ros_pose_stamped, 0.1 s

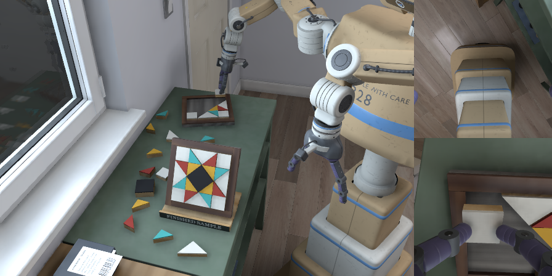R -5 -719 897, 16 -13 -98, 63 78 0, 23, tips 0 -19 146, 0 21 147. L 347 -10 1073, 0 0 -100, 0 -100 0, 126, tips 0 75 146, 0 -74 147. Base. Camera 985 342 1730, -52 -61 -60, -75 66 -3
right_pose: {position: {x: -0.0048, y: -0.7188, z: 0.8968}, orientation: {x: 0.331, y: 0.938, z: -0.035, w: 0.099}}
right_gripper: {position: 0.0234}
right_thumb: {thumb_x: 0.0000, thumb_y: -0.0194, thumb_z: 0.1460}
right_index: {index_x: 0.0000, index_y: 0.0207, index_z: 0.1468}
left_pose: {position: {x: 0.3467, y: -0.0105, z: 1.0731}, orientation: {x: -1.000, y: 0.000, z: 0.001, w: 0.000}}
left_gripper: {position: 0.1261}
left_thumb: {thumb_x: 0.0000, thumb_y: 0.0746, thumb_z: 0.1460}
left_index: {index_x: 0.0000, index_y: -0.0740, index_z: 0.1466}
base: {forward: 0.0000, left: 0.0000, turn_left: 0.000}

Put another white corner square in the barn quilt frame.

right_pose: {position: {x: -0.0041, y: -0.7189, z: 0.8951}, orientation: {x: 0.331, y: 0.938, z: -0.036, w: 0.099}}
right_gripper: {position: 0.0085}
right_thumb: {thumb_x: 0.0000, thumb_y: -0.0133, thumb_z: 0.1439}
right_index: {index_x: 0.0000, index_y: 0.0107, index_z: 0.1439}
left_pose: {position: {x: 0.3467, y: -0.0108, z: 1.0731}, orientation: {x: -1.000, y: 0.000, z: 0.000, w: 0.000}}
